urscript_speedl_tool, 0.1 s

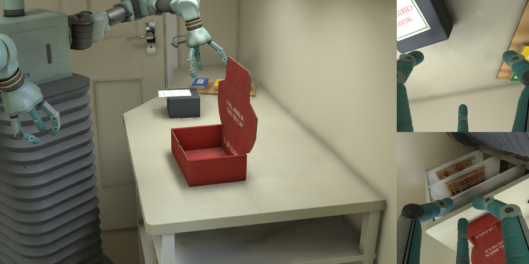R -378 472 1202, 26 91 34, 55 -43 72, 35, tips 0 -26 146, 22 13 146, -22 12 146. L 29 497 1911, 28 96 -10, -30 18 94, 131, tips 0 74 147, 63 -37 147, -63 -36 147. Base. Camera 641, 0 37 93, 100 0 0

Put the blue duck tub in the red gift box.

speedl(in_tool([0.000, 0.000, 0.000, 0.00, 0.00, 0.00]), a=5) # right
rq_move(193) # right
set_thumb([0.000, 0.000, 0.000]) # right
set_index([0.000, 0.000, 0.000]) # right
set_middle([0.000, 0.000, 0.000]) # right
speedl(in_tool([-0.066, 0.243, 0.001, -0.06, -0.09, 0.01]), a=5) # left
rq_move(20) # left
set_thumb([0.000, 0.000, 0.000]) # left
set_index([0.000, 0.000, 0.000]) # left
set_middle([0.000, 0.000, 0.000]) # left
set_base([0.000, 0.000, 0.00])
